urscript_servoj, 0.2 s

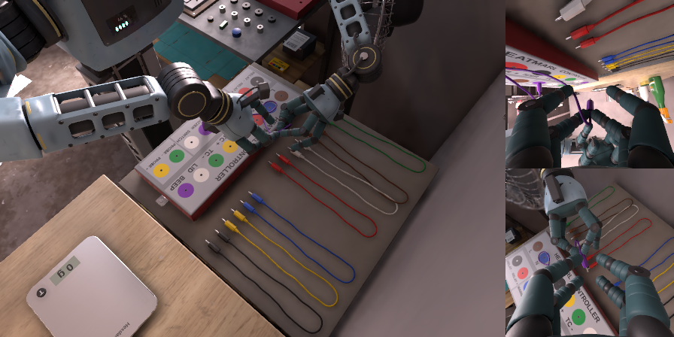R joints 109 42 -111 114 -87 41 -69, 485 -16 182, 29 52 -80, 80 -59 -10, 18, tips 19 -17 131, 19 17 131, -19 17 131, -19 -17 131. L joints 83 34 -102 69 -26 68 -18, 499 43 120, -30 -81 -50, 89 -42 15, 44, tips 19 30 131, 19 -30 131, -19 -8 126, -19 9 126. Torso joints 732. Base. Camera 745 -328 751, -34 35 -87, 77 64 -4
servoj([1.9057, 0.7272, -1.9387, 1.9926, -1.5181, 0.7101, -1.2127]) # right
rq_move(215) # right
set_thumb([0.019, -0.017, 0.131]) # right
set_index([0.019, 0.017, 0.131]) # right
set_middle([-0.019, 0.017, 0.131]) # right
set_ring([-0.019, -0.017, 0.131]) # right
servoj([1.4405, 0.6008, -1.7824, 1.2119, -0.4571, 1.1896, -0.3187]) # left
rq_move(154) # left
set_thumb([0.019, 0.030, 0.131]) # left
set_index([0.019, -0.030, 0.131]) # left
set_middle([-0.019, -0.008, 0.126]) # left
set_ring([-0.019, 0.009, 0.126]) # left
set_torso([0.732])
set_base([0.000, 0.000, 0.0000])

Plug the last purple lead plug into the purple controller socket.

servoj([1.9070, 0.7272, -1.9382, 1.9927, -1.5179, 0.7115, -1.2125]) # right
set_ring([-0.019, -0.016, 0.131]) # right
servoj([1.3224, 0.6148, -1.5823, 1.2174, -0.6239, 1.2326, -0.2339]) # left
rq_move(155) # left
set_middle([-0.019, 0.008, 0.117]) # left
set_ring([-0.019, -0.007, 0.117]) # left
